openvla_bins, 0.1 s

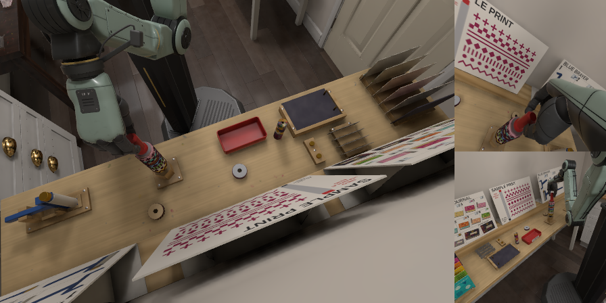R -217 -25 517, 4 36 93, 9 93 -36, 9, tips 13 35 149, 26 74 150, 8 53 85, -13 49 76. Base. Camera 740, -4 -36 -93

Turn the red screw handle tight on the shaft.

128 128 128 128 128 128 0 128 128 128 128 128 128 128 128 128 128 128 128 128 128 128
